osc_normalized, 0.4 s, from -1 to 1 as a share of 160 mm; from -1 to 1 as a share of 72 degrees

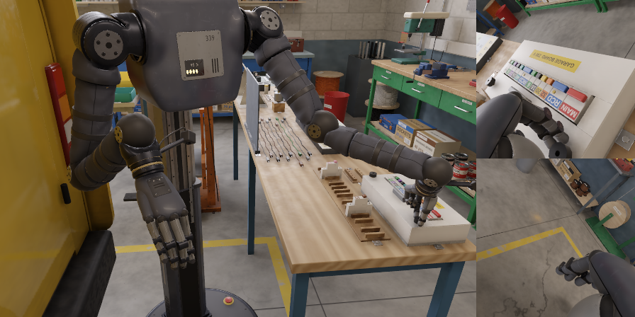R 405 -232 241, 0 0 -100, 100 0 0, 96, tips 15 -12 123, 21 106 124, 4 106 125, -13 107 122, -28 104 102. L 519 477 89, 0 -1 -100, 58 -81 0, 19, tips 15 -29 125, 24 -61 126, 6 -63 126, -10 -40 66, -22 -39 60. Base. Camera 926 -438 664, -75 51 -41, 56 83 0

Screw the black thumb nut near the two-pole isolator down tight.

[0.000, 0.000, 0.000, 0.000, 0.000, 0.000, -1.00, 0.000, 0.000, 0.000, 0.000, 0.000, 0.000, 0.000, 0.000, 0.000, 0.000, 0.000, 0.000, 0.000, 0.000, 0.000, 0.001, -0.004, -0.001, 0.002, -0.004, -0.597, 0.98, 0.017, -0.110, -0.055, -0.012, 0.060, -0.025, -0.006, 0.063, -0.030, 0.000, 0.000, -0.019, 0.006, -0.002, -0.021, 0.000, 0.000, 0.000]
